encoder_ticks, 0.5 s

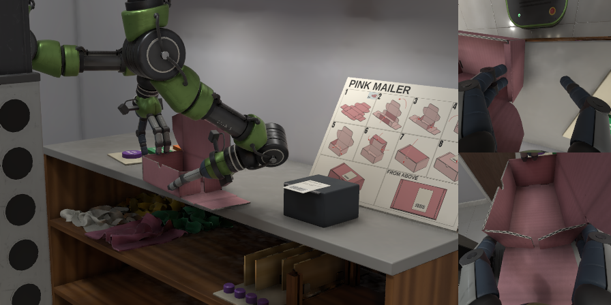R joints 14 2 57 40 -113 -32, 348 -96 29, 12 85 -51, 99 -14 0, 120, tips 0 -67 146, 12 72 147, -12 68 148. L joints -21 -9 97 -27 -94 -77, 379 126 68, -3 -21 -98, 14 97 -21, 86, tips 0 51 145, 12 -51 146, -12 -52 146. Torso joints 827. Base. Camera -735 -1424 476, 65 73 -21, 75 -67 0
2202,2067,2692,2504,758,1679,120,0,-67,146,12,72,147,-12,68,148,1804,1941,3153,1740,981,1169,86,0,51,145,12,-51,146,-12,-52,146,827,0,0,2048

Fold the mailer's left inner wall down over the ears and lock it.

2203,2067,2693,2504,758,1680,106,0,-65,147,12,68,149,-12,67,148,1805,1939,3167,1734,975,1158,82,0,51,145,12,-47,147,-12,-48,147,827,0,0,2048
